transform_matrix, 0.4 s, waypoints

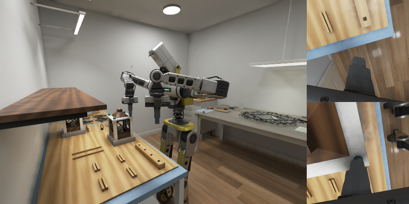R 382 -88 233, 0 0 -100, -100 0 0, 0. L 433 336 286, 0 0 -100, -87 50 0, 0. Base. Camera 795 856 486, -54 -82 -17, -83 55 -1
right matrix: -0.003 -1.000 0.000 0.382 -1.000 0.003 0.002 -0.088 -0.002 0.000 -1.000 0.233; gripper: 0.000
left matrix: -0.498 -0.867 0.000 0.433 -0.867 0.498 -0.001 0.336 0.001 0.000 -1.000 0.286; gripper: 0.000
base: 0.000 0.000 0.000

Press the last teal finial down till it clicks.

right matrix: -0.004 -1.000 -0.002 0.382 -1.000 0.004 0.001 -0.088 -0.001 0.002 -1.000 0.220
left matrix: -0.498 -0.867 -0.001 0.434 -0.867 0.498 -0.001 0.336 0.001 0.000 -1.000 0.285
